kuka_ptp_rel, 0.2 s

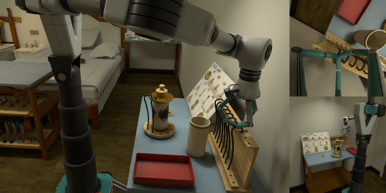R joints 85 36 -104 82 88 -72 -40, 661 -231 188, 1 0 -100, 6 100 0, 0, tips 0 -6 164, 4 5 166, -4 4 167. Torso joints 494. Base. Camera 338 -847 601, 0 91 -42, 100 2 2

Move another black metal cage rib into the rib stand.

GRIP(17.7)
SET_thumb({thumb_x 0.0, thumb_y -18.0, thumb_z 7.9})
SET_index({index_x 19.0, index_y 11.3, index_z 9.9})
SET_middle({middle_x -19.6, middle_y 11.3, middle_z 10.0})
